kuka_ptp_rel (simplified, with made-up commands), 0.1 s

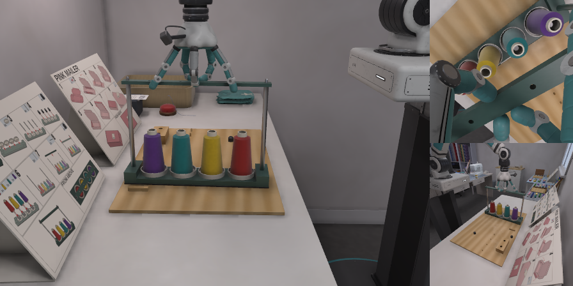R joints -10 28 100 0 53 103, 596 96 263, 0 0 -100, -6 -100 0, 23, tips 0 -21 133, 100 -33 140, 10 15 132, -11 15 132, -89 -29 145. Torso joints 729. Base. Camera 562 1058 471, -1 -94 -35, -100 1 1

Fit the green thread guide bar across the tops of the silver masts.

PTP_REL {A1 0.03, A2 -0.03, A3 -0.07, A4 0.00, A5 0.10, A6 -0.03}
GRIP(25.0)
SET_ring({ring_x -1.1, ring_y 0.2, ring_z 0.0})
